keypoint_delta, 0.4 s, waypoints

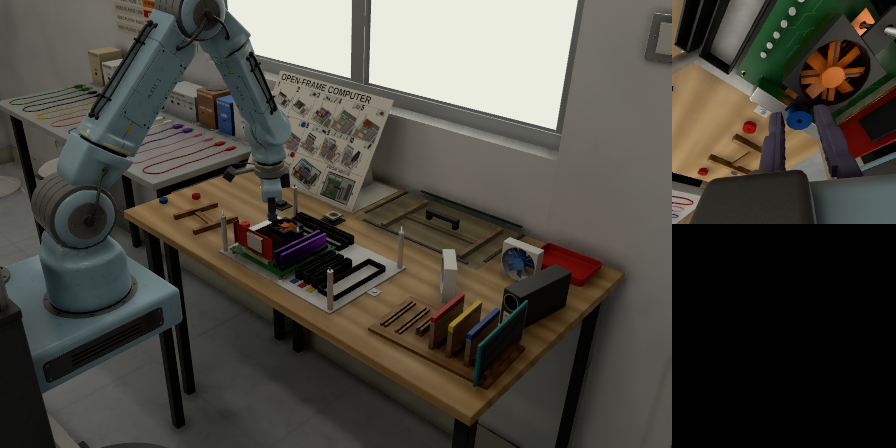R -145 661 1336, 0 100 0, 14 0 -99, 28. Base. Camera 742, 0 46 89, 100 0 0

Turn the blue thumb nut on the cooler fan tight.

R491500493464500476535500525 B500500500
